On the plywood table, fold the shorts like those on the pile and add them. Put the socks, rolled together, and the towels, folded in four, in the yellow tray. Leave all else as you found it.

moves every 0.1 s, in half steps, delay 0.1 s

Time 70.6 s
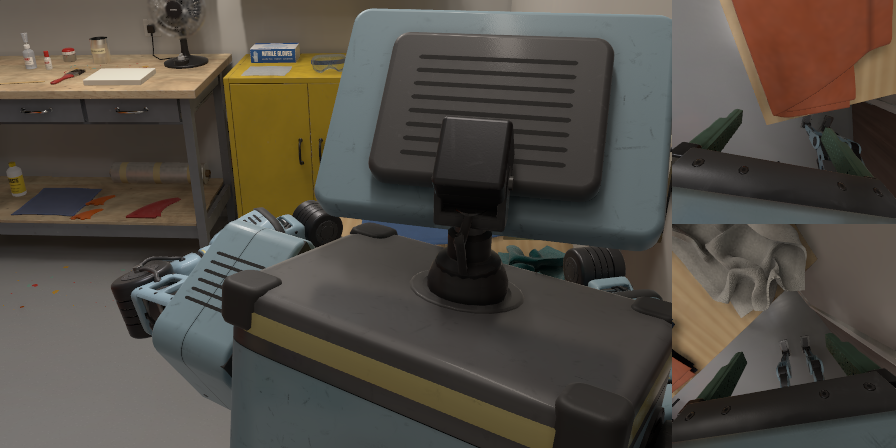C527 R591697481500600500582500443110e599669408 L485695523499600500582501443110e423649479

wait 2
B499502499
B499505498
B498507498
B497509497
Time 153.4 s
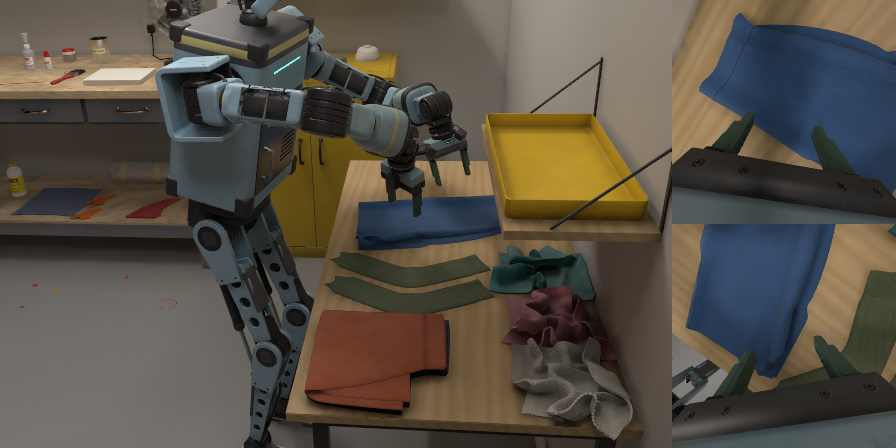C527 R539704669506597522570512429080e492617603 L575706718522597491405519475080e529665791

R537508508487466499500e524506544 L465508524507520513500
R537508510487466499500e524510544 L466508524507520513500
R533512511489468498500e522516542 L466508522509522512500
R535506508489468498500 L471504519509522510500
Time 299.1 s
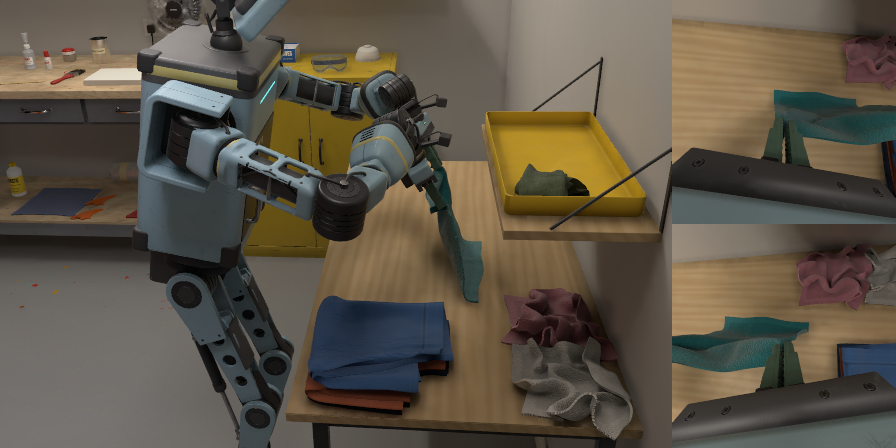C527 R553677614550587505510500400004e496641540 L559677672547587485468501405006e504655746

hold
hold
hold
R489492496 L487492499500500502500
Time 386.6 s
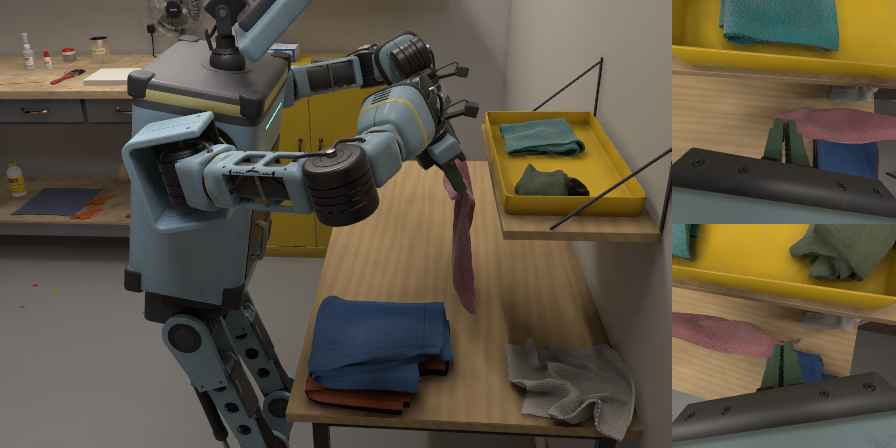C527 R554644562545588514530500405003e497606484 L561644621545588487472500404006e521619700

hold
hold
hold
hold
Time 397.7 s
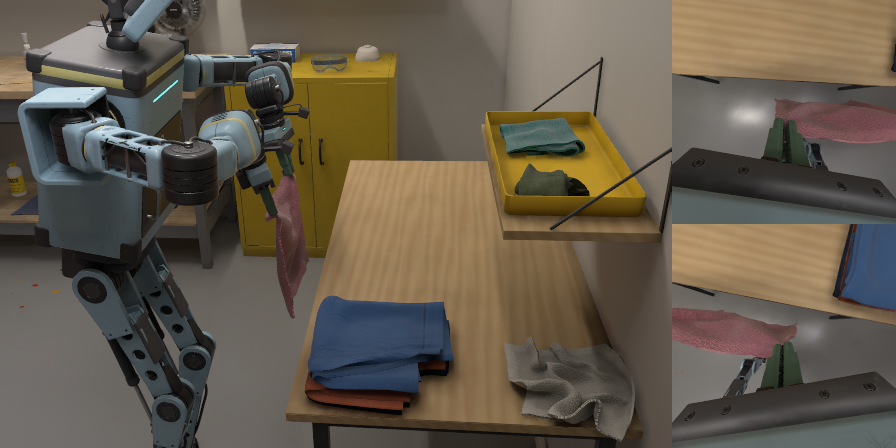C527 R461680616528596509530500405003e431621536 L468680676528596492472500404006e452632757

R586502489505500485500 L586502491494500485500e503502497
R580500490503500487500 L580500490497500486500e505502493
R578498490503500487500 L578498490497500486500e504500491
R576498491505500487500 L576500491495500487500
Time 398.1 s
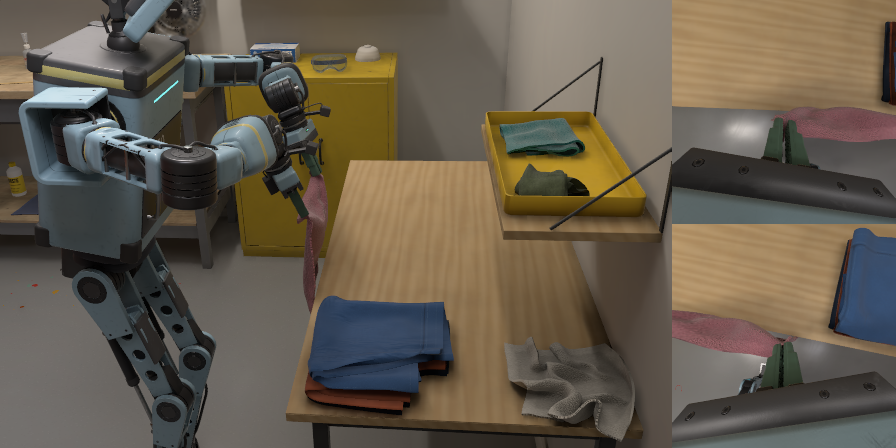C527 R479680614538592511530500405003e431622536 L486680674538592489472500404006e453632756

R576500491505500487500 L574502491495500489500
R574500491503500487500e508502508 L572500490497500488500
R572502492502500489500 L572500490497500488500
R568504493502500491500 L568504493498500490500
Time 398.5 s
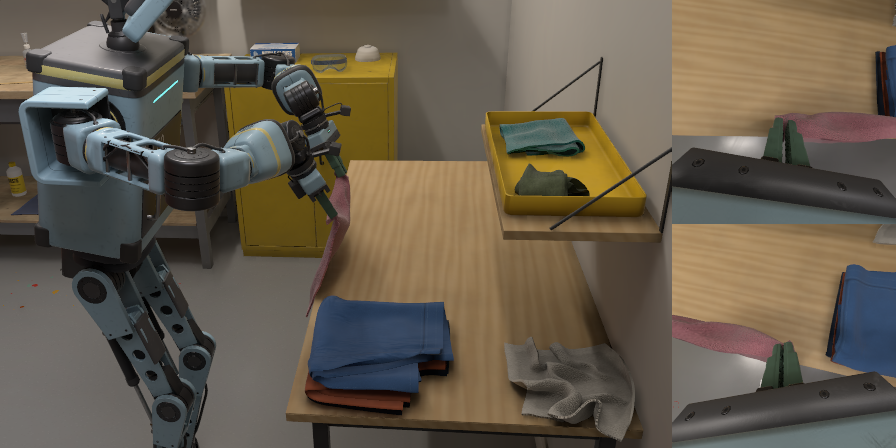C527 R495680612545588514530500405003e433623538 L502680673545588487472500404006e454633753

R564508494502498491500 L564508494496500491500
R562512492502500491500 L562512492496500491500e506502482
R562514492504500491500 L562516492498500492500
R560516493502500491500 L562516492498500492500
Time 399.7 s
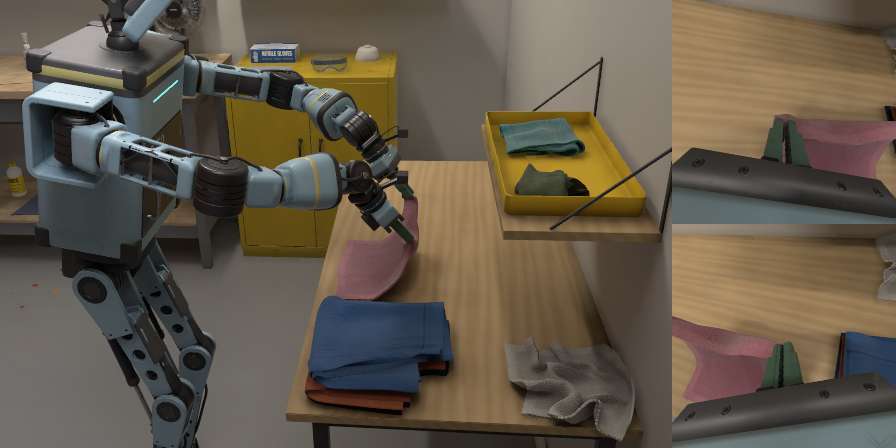C527 R538698608560578519530500405003e442637557 L545698668560578482472500404006e460642732

R550538495502500491500 L548538493498500492500
R536528496502500491500 L536528494496500493500
R518514498 L518516498497500495500
hold
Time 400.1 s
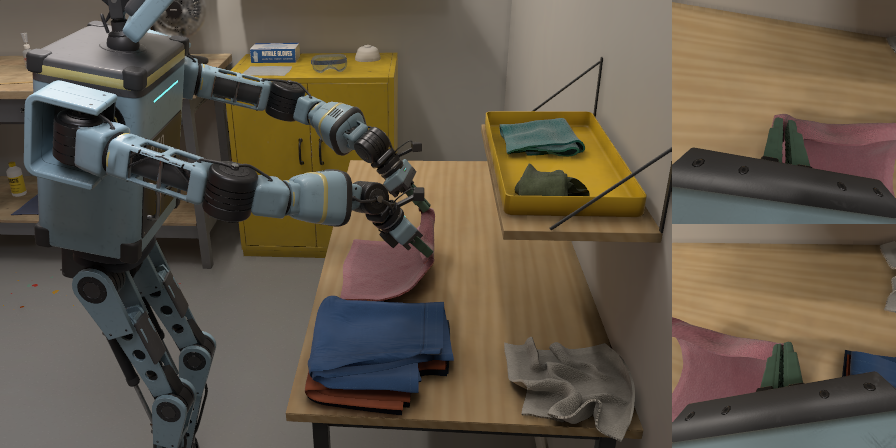C527 R546704607564575520530500405003e443642564 L553704667564575481472500404006e460646725

hold
L500500500
hold
hold
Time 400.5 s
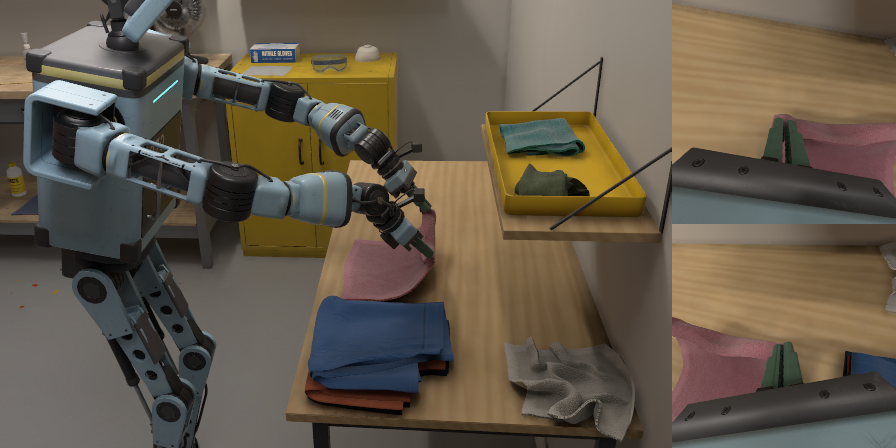C527 R546704607564574520530500405003e443642564 L553704667564574481472500404006e460646725

hold
R502500500
L502498500
hold
R500500500
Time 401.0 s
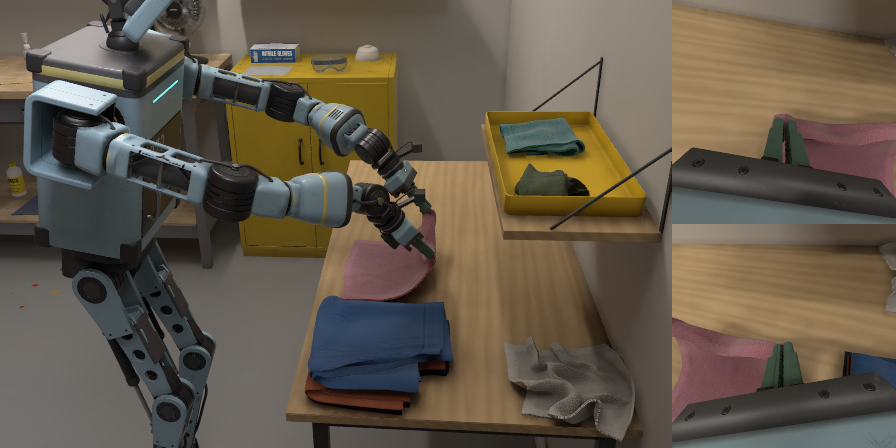C527 R546704607564574520530500405003e443642565 L553704667564574481472500404006e460646725

hold
hold
R490498500499500504500 L490500500503500503500
R478498503497500507500 L478498503504500507500
R468496503498500509500 L466496504502500508500
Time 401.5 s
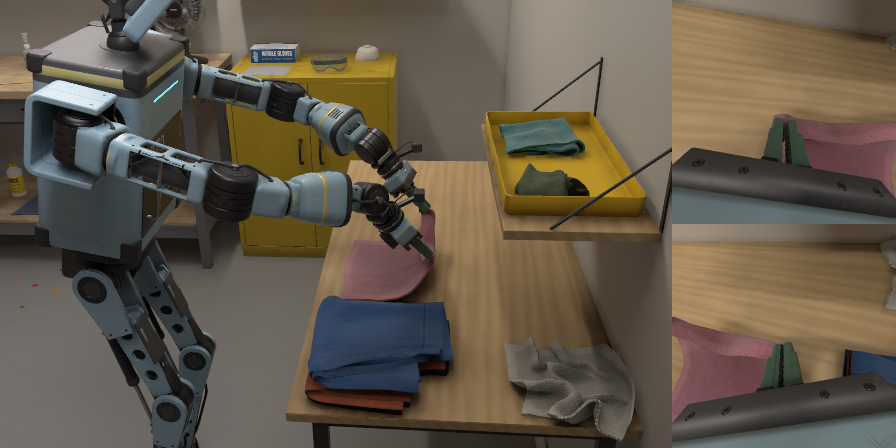C527 R544704607562576519530500405003e443641563 L551704667562576482472500404006e460646726

R460500505498500509500 L460498505502500508500
R454504504496500511500 L456506506503500512500
R450510505495500513500 L452510505503500514500
R450516505495500513500e494490481 L450516505505500513500e497496521
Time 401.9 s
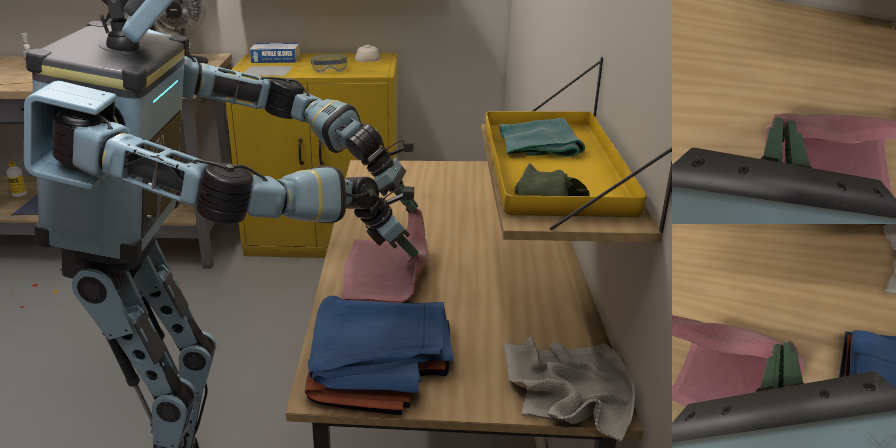C527 R534704608556581517530500405003e441640557 L541704668556581483472500404006e459646732

R450520507497498513500e494492483 L448520506505500513500e496496519
R450522507497498513500 L450524507503500512500
R452526507496500511500 L452526505502500510500
R454530504498500509500 L454530506504500509500
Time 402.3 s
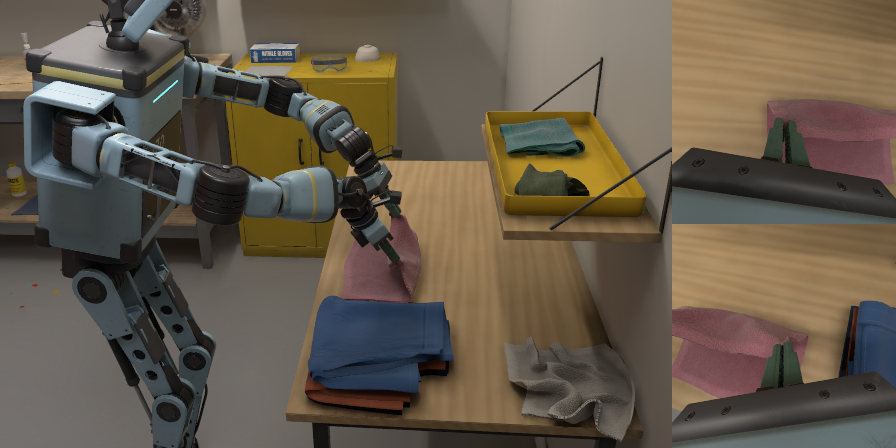C527 R524709609548586515530500405003e440640554 L530709669549586486472500404006e458646736

R456530504498500509500 L456530504502500510500
R464526504498500509500 L464526504502500510500
R474522504498500509500 L474520504502500510495
R488512501497500507500 L488512503
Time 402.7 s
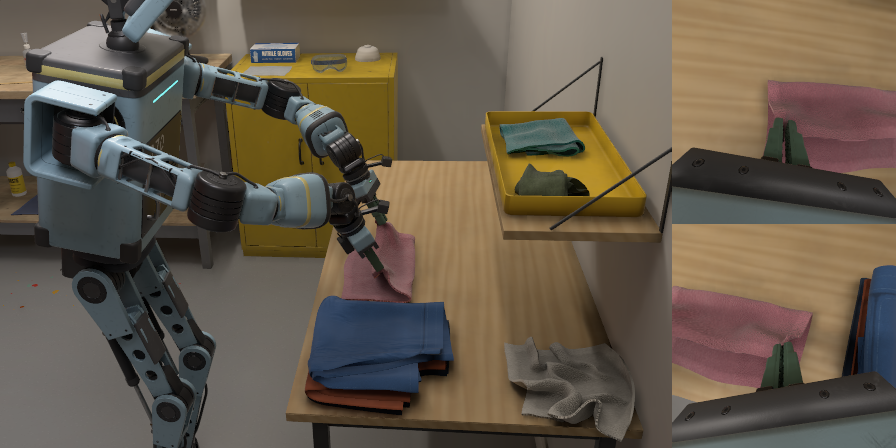C527 R516715610543589514530500405003e439642552 L523715670543589487472500404005e456648738

R496504501
L500500500
hold
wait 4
R486510501502500498500 L488510501500500498500
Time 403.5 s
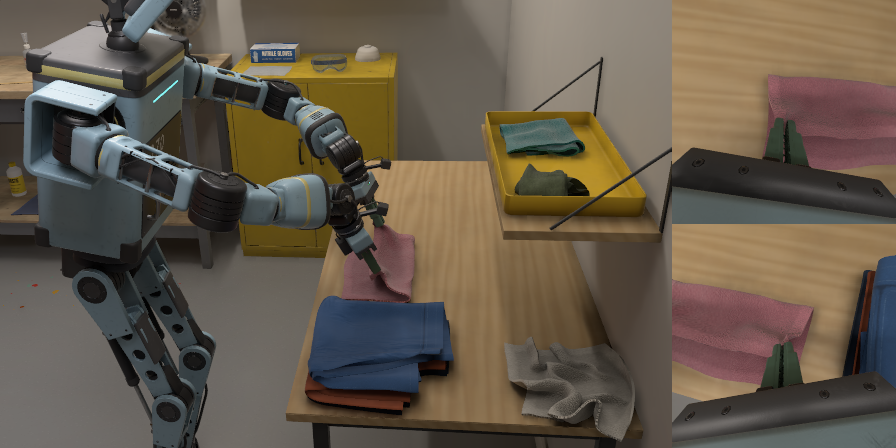C527 R515715610541590513530500405003e439642553 L522715670542590487472500404004e456649738

R472520502501500496500 L474520502499500496500
R462528503501500496500e485510479 L464528502499500496500
R458530503503498495500 L464530502499500496500
R457534502503498493500 L464534504499500494500e486516518
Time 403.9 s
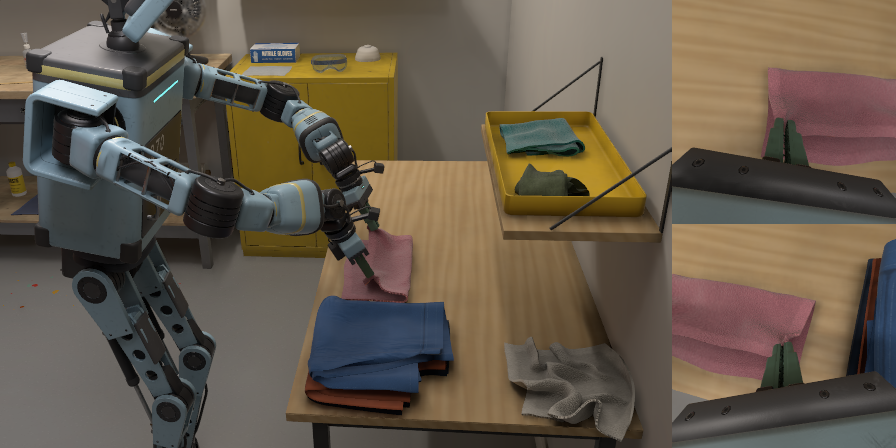C527 R509720611544589514530500405003e436644549 L516720670544589487472500404004e453652741

R460536503501500494500 L464536504497502495500
R466530502501500494500 L470530503497502495500
R476524501503500493500 L478524503499500494500
R486514501 L487514499
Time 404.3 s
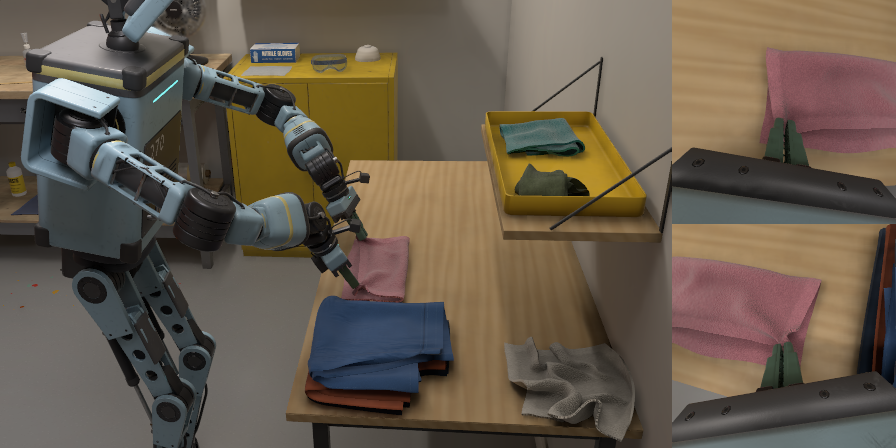C527 R501727611548586515530500405003e431650545 L510727671548586485471500404004e450656745

hold
hold
hold
R508470500499500504500 L510468500500500502500
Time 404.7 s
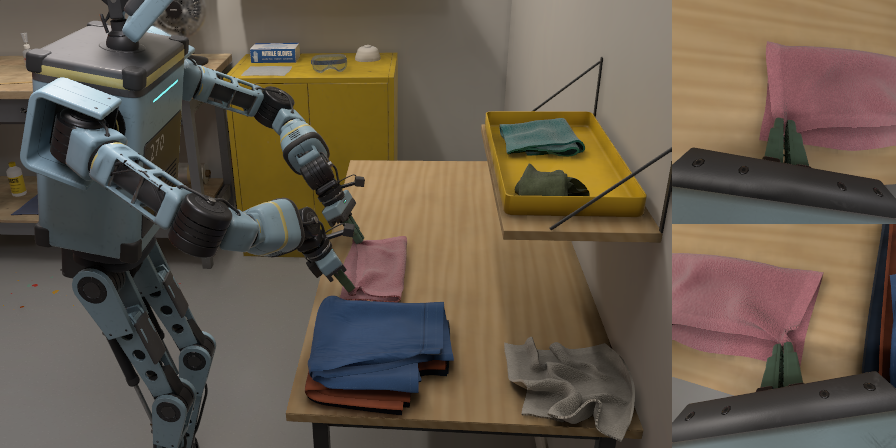C527 R500728611549586516530500405003e431650545 L509728671549586485472500404004e450657745

R514436499497500507500 L518436500501500506500
R518418500497500507500e520444498 L524418499502500508500e522450499
R515424501498500509500e518446500 L520424499502500510500e522452497
R513436501498500509500 L516436498504500507500e518462496
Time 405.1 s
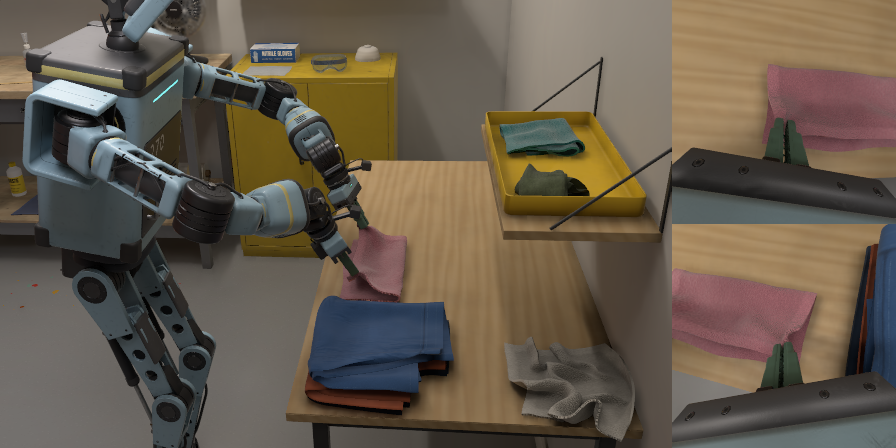C527 R503713611545588514530500405003e434640544 L513712671545588486472499404004e454648745

R504458501497498507500 L506458501503500505500
R484498502 L486498501
R464530504502500498500 L468530503500500498500
R462544505501500496500 L464544504497500497500
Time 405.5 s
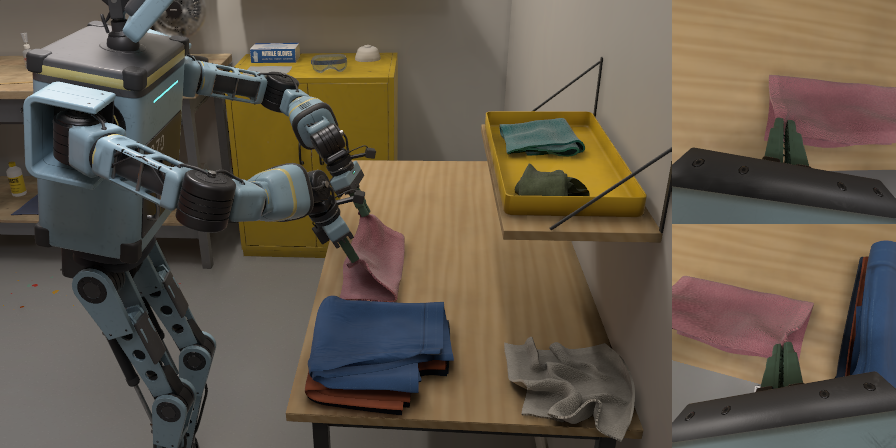C527 R500711611542589514530500405003e434639543 L510711671543589487472500404004e454647746

R474536502501500494500 L476536503497500495500
R484532500501500496500 L486532503499500494500
R486534501501500496500 L488534501499500496500
R488538501501500496500 L488538501499500496500
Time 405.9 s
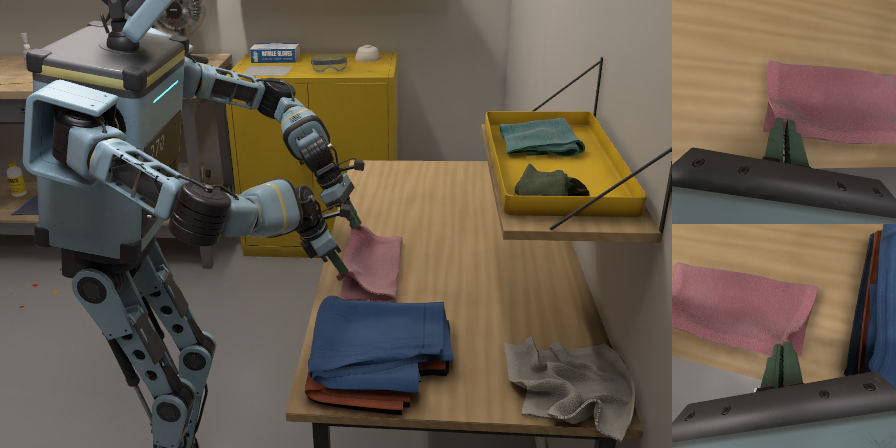C527 R496718612546588514530500405003e432644542 L506718672546588486472500404004e451652747

R488544501503500495500e492522502 L488544503499500496500
R492542500503500495500 L490542502499500494500
R494532501501500496500 L494532501
R496520501 L496520501
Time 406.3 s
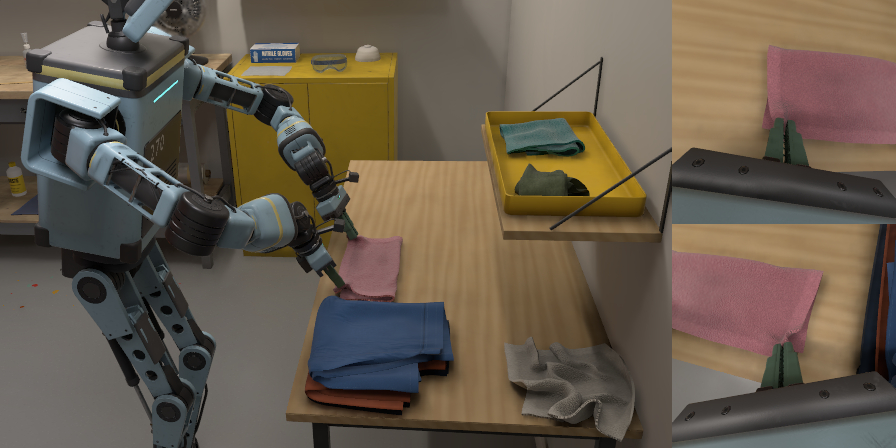C527 R494727612549586515530500405003e430649543 L504727672549586486472500404004e449657747

L500506500500500498500
hold
hold
R503500493500500500515 L502500508500500500514e501490506
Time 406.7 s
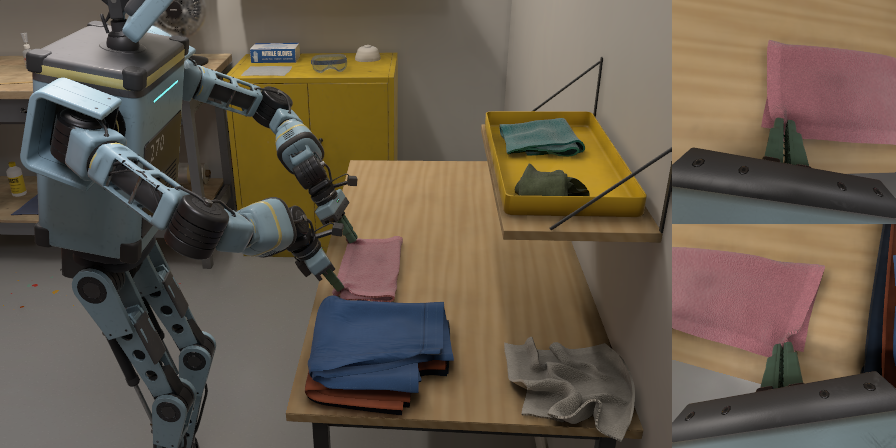C527 R494728612549586515530500405003e430650543 L504728672550585486472500404004e448657747

R503500487500500500529 L501500514500500500528
R503496485 L502498516
R499490486500500500520 L499492515500500502518
R491466490498500502500 L492466512501500504500
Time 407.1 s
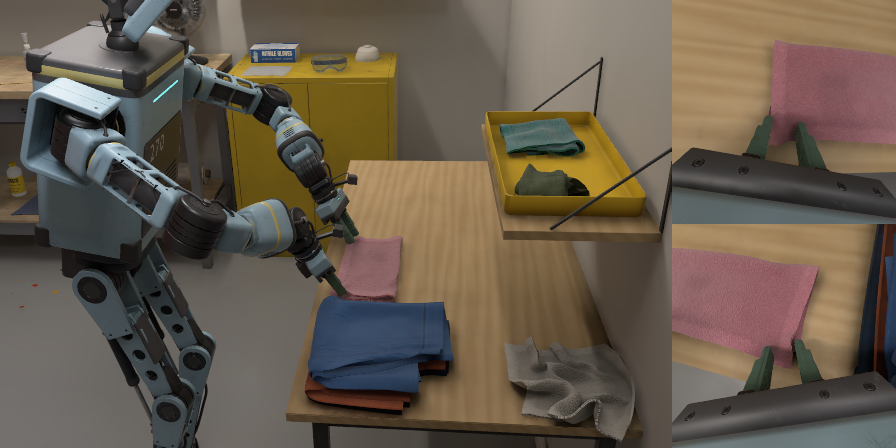C527 R494727609549586515530500405036e429649541 L504727675549586486472500404036e448655750

R487444495497500507504 L481440508502500508504
R484428500498500511500 L475428508502500510500
R482428502496500511504e508450490 L473428506503500512504
R484434504496500511500e511452495 L474436504505500511500
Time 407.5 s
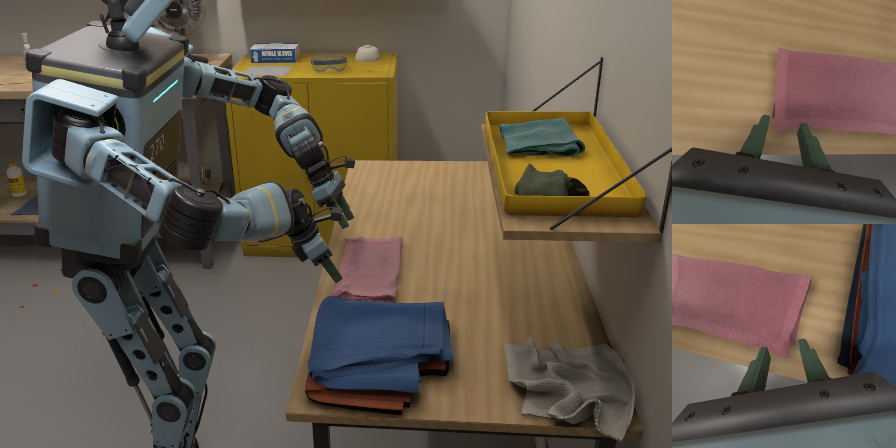C527 R490713609544589514530500405044e429640538 L499713677544589487472500404044e449648754

R488448503496500511500 L480448501505502511500
R492474500498500509500 L488474501
R498490500 L498488500
hold
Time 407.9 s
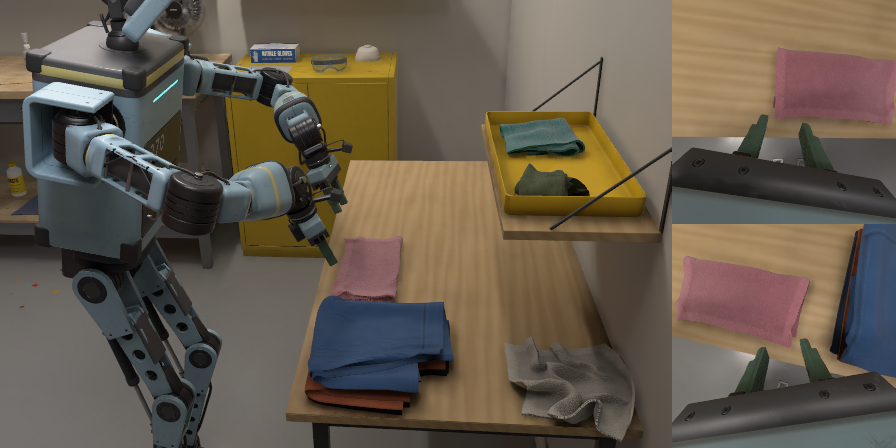C527 R489706609539591512530500405044e430635537 L496705677539591488471500404044e450645755

hold
B501500500
B508501500
B520503501
B534506501
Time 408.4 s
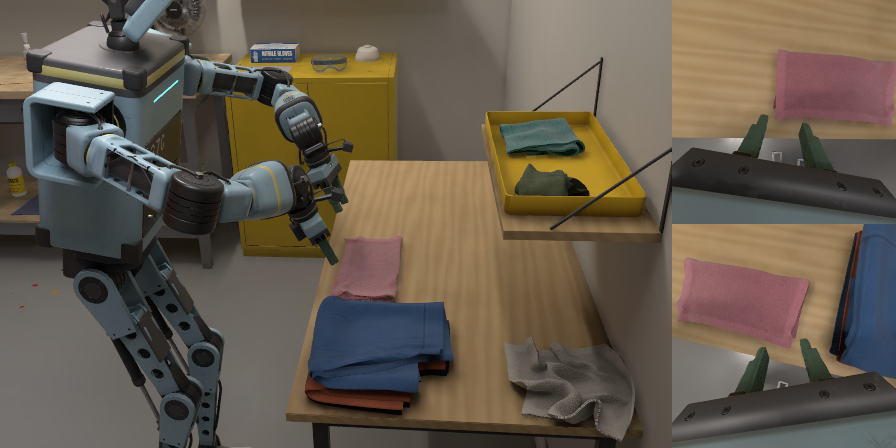C527 R492705609539591512530500405044e434635537 L499705677540591488471500404044e453645755

B546508501
B555510501
B559511502
B560511502
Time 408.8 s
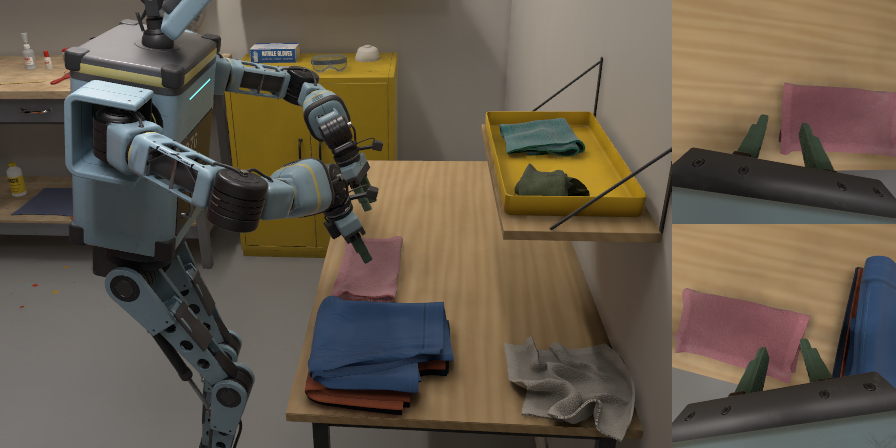C527 R515706611539591512531500405044e457635539 L523705679539591488472500404044e476645757

B557510501
B550509501
B541507501
B529505501
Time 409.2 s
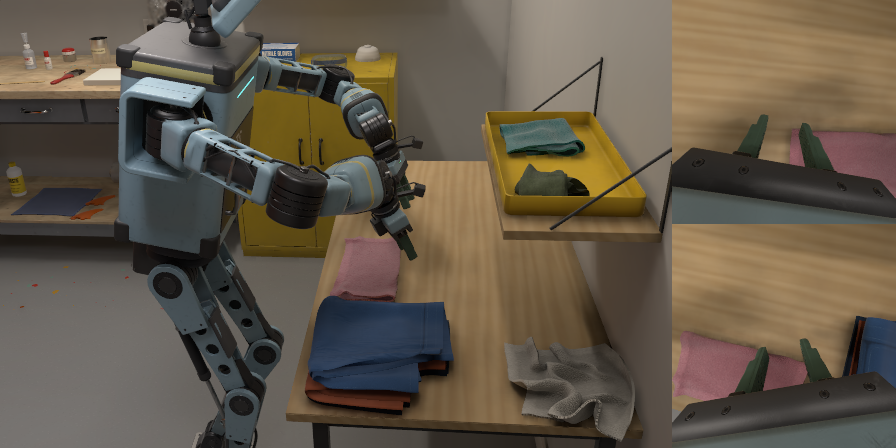C527 R539706613538592512531500405044e481635541 L546706681539591489472500404044e498645758

B514503501
hold
hold
hold
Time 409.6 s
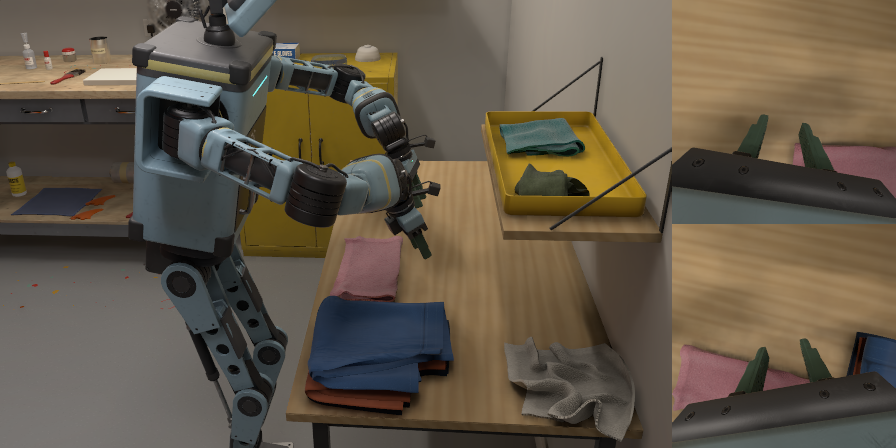C527 R542706614538591513531500405044e484635541 L549705682539591489472500404044e501645759

hold
hold
hold
hold
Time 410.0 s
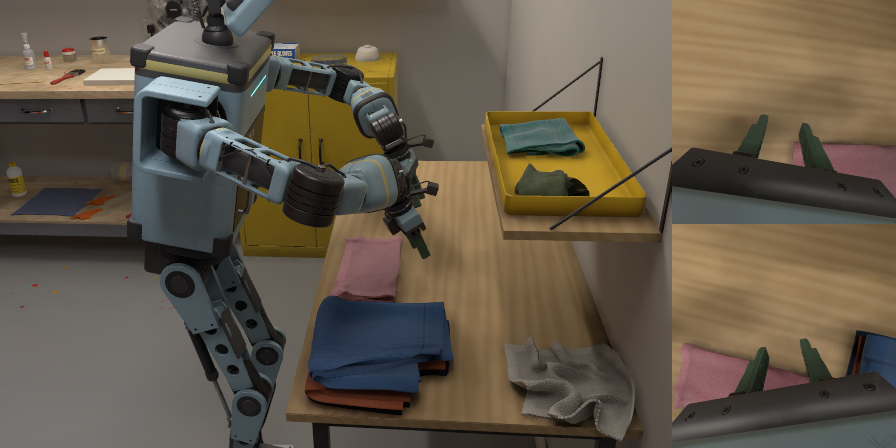C527 R542706613538591513531500405044e484635541 L549706682539591489472500404044e501645759

hold
hold
R496500501500502500503 L499502496500500502503
R475502506500508502500 L492502481503498512500
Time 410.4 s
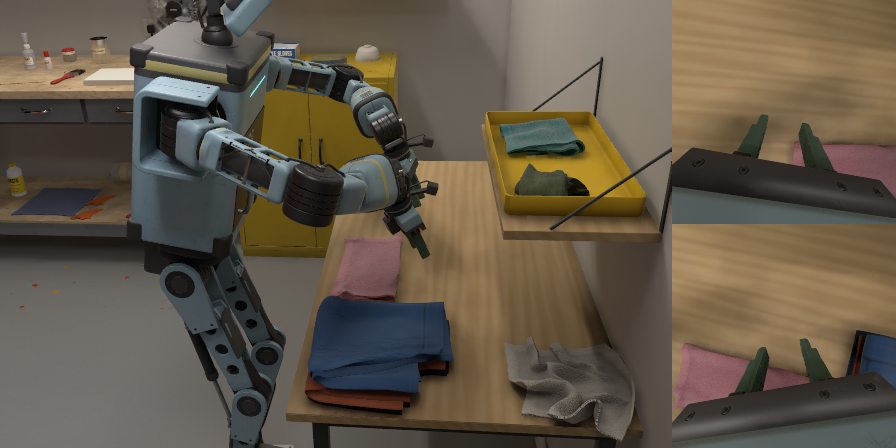C527 R541706614539591512531500405047e484635541 L549706682539591489472500404046e501645759

R448504514500514502500 L483504461505496521503
R427506521498518502500 L476506442506494525500
R414506530498520502504e502518510 L472506431506494527503
R408508537500520502500e508520519 L469506425506496527500
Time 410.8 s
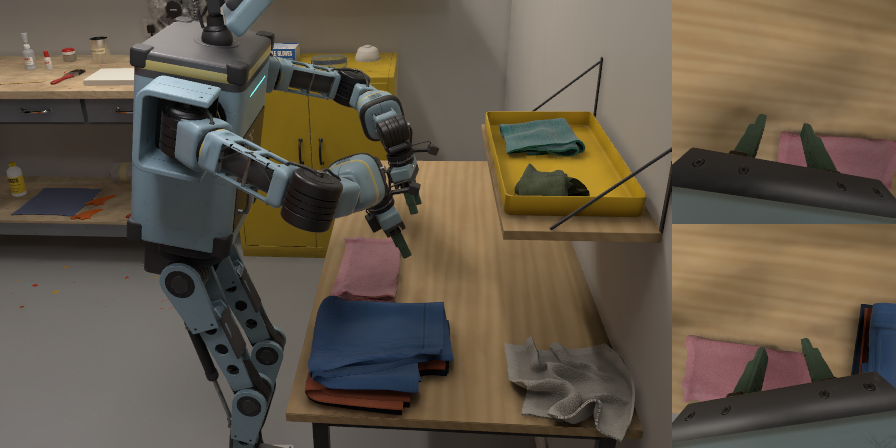C527 R527707618538592507519500402051e484639542 L544707670522597494476499403052e507646746

R408508539501520504503 L468508423506496527500
R419512539499518504500 L468510429506494527500
R436508541498518502500 L469508437506494525504
R449512548500518502500 L469510445505496523500
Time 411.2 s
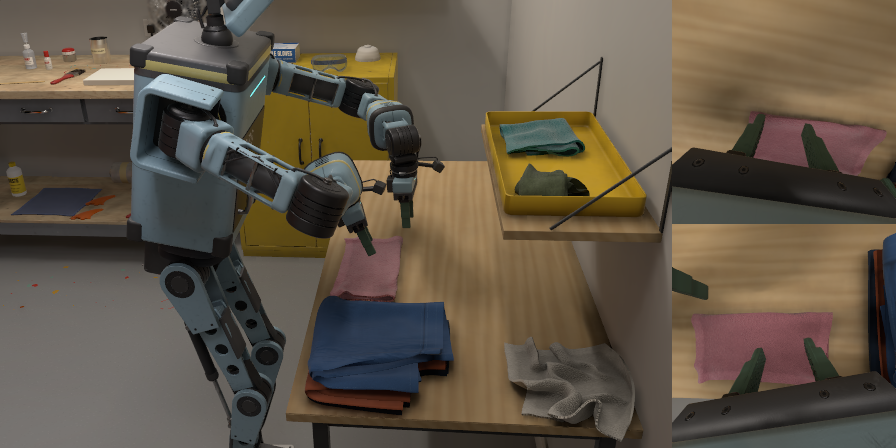C527 R510709626537593502504500400054e487645549 L537709655502600499480499402056e511648728

R460514558501516504504e525532566 L468512450505496521500e504506438
R468514565501516504500e526530576 L469514454505496521500e501506442
R474514567498516502500e520532580 L470514460505496521504e496508446
R482512557498514502500e514528569 L474512469505496521500
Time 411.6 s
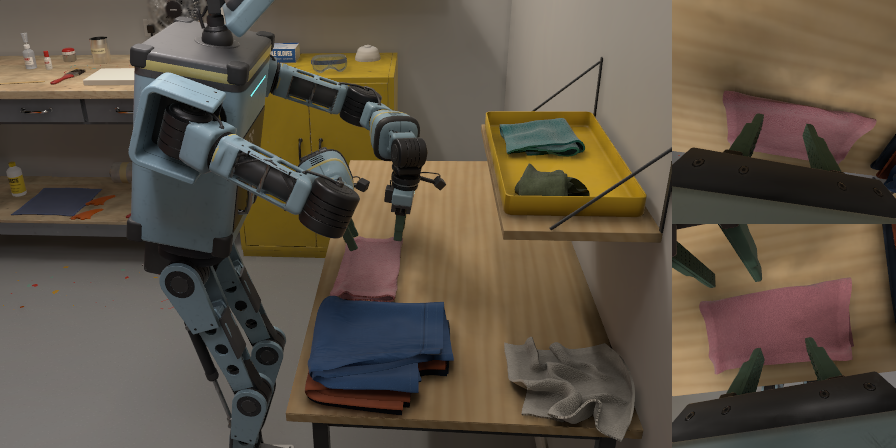C527 R502712640535594497492500400058e492653565 L531712645486599502483500401060e511650715

R487510544500514502500e508520554 L481508478504496520500
R493508524 L487506489503496514500
L497500495
hold
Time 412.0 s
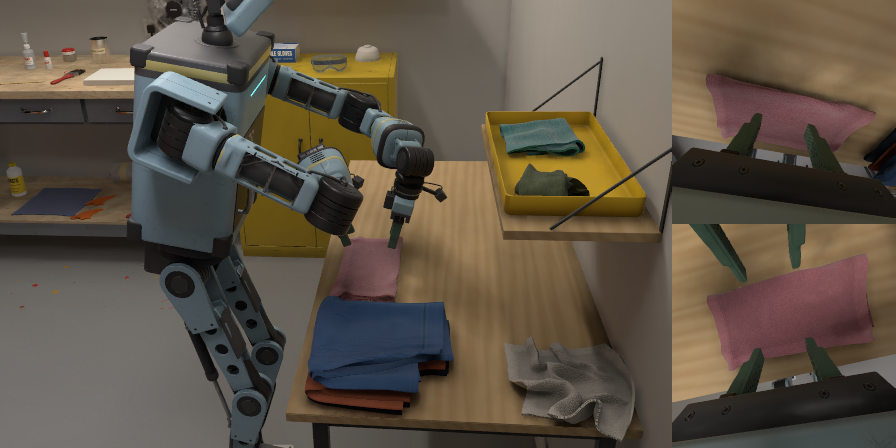C527 R500713646534594495486500401058e493655572 L528713642476597504486500401060e510651709

R500500500 L500500500
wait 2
L500500502
L498502502
R498500500
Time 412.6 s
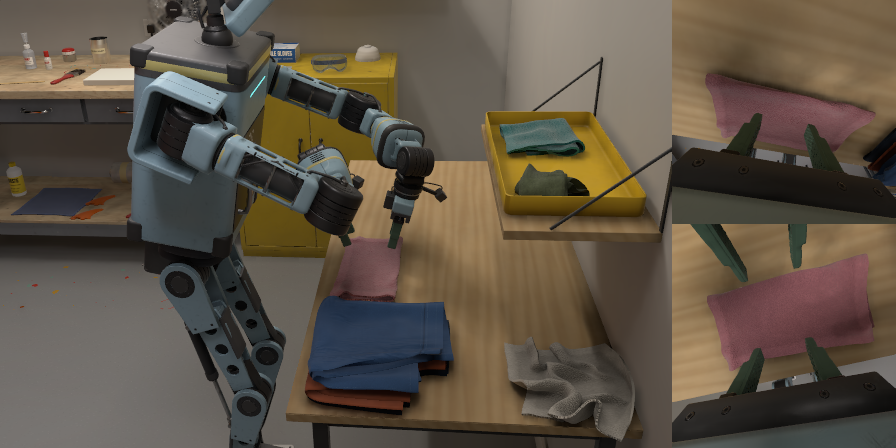C527 R500713646534594495486500401058e493655572 L528713642476597504486500401060e510651709

L500500502
hold
hold
R500520500 L500522500
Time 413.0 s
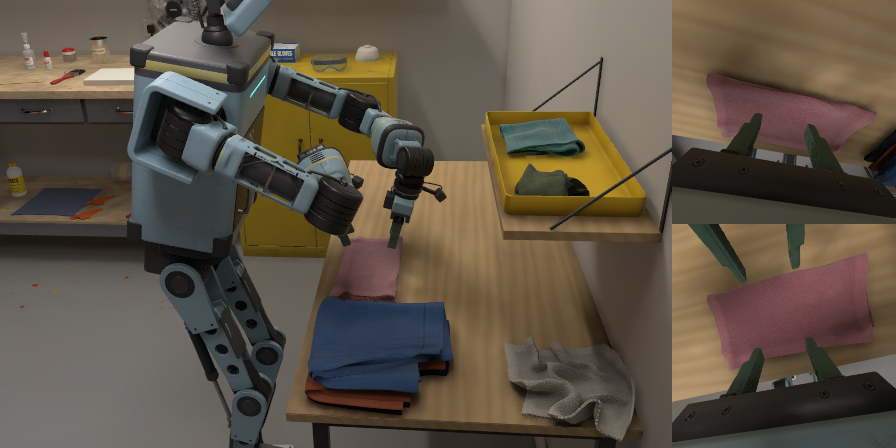C527 R500713646534594495486500401058e493655572 L528713642476597504486500401060e510651710

R500542500 L500544500
R500560500 L498562500
R502566500 L500566500
R500560500e489522505 L500560500
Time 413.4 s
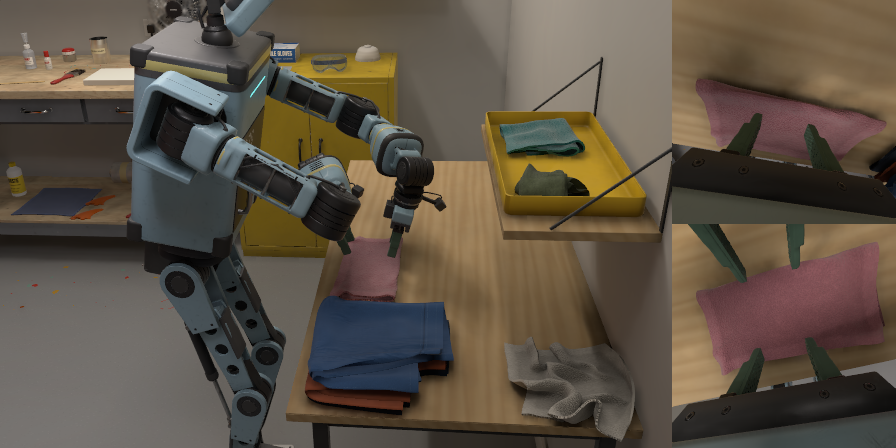C527 R500723646534594495486500401058e490661573 L528723642476597504486500401060e508657707

R500546500 L500546500
R500524500 L500524500
R498510500 L500512502
hold
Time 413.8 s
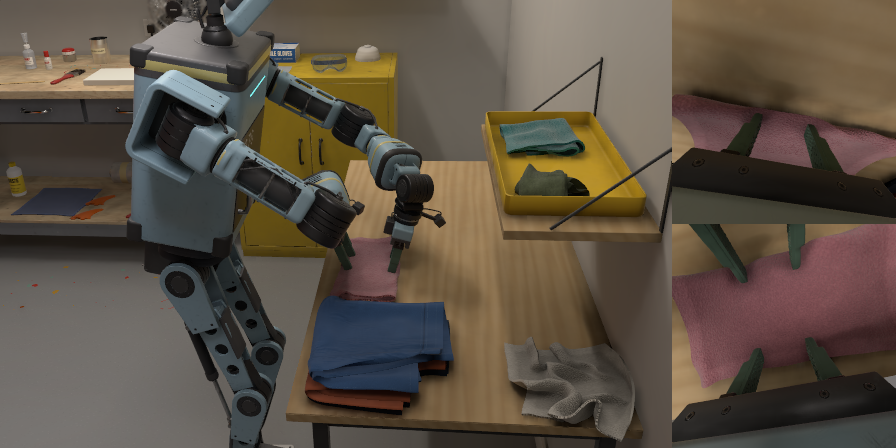C527 R500730646534594495486500401058e489663573 L528730642476597504485500401059e506659706

L498506502500500500500
hold
hold
R500506500500500502494 L500506502500500500493
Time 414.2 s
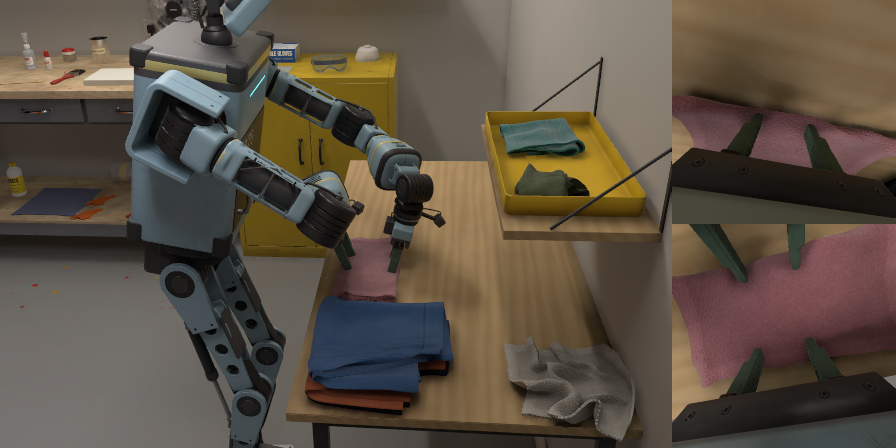C527 R500730646535594495486500401058e489663573 L528730642476597504485500401059e506659706

hold
hold
hold
R500508498500500500491 L498506502500500502491
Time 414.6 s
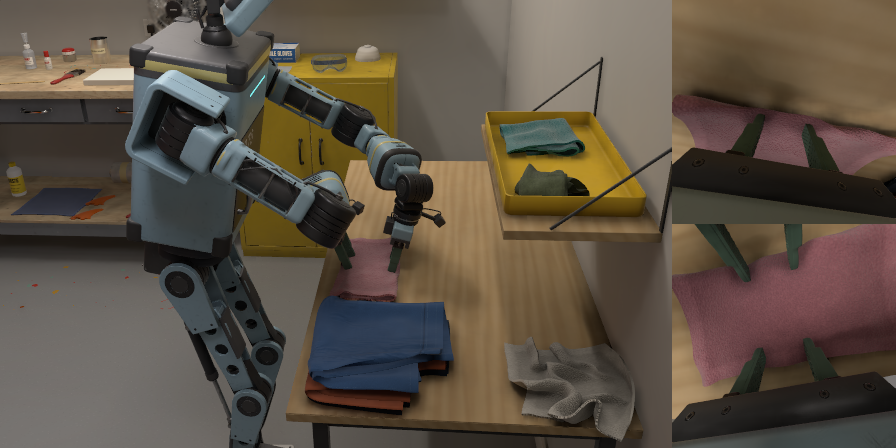C527 R500730646534594495486500401053e489663573 L528730642476597503485500401053e506659706

hold
L500508502
hold
R500508498500500502492 L500506502502500500492
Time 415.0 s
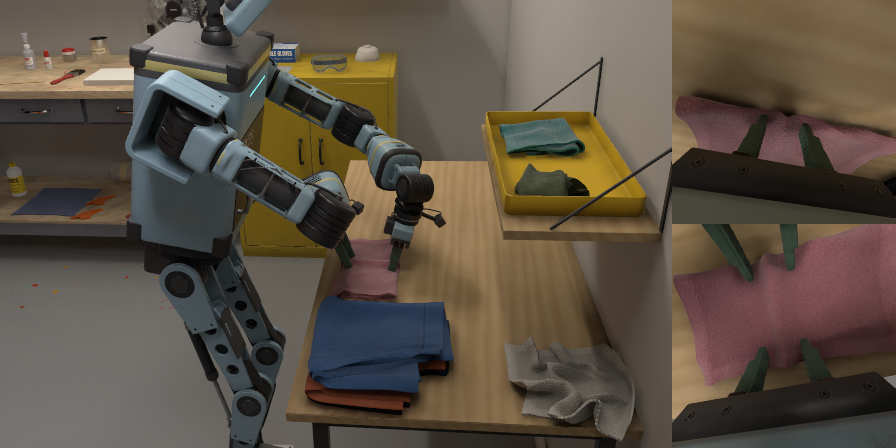C527 R500730646535594495486500401045e489663573 L528730642476597503485499401044e506659706

hold
R500508498498500502497 L500508502500500500497
hold
R500508498500500500493 L501508504500498500494
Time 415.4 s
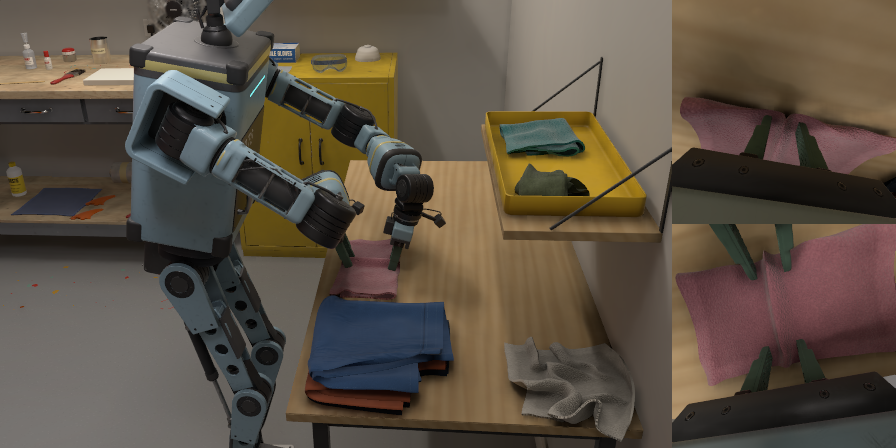C527 R500730646534594495486500401035e489663573 L528730642476597503485499401035e506659706

hold
R500508498 L500508502502500500497
hold
R500508498498500502490 L501508504500500500493
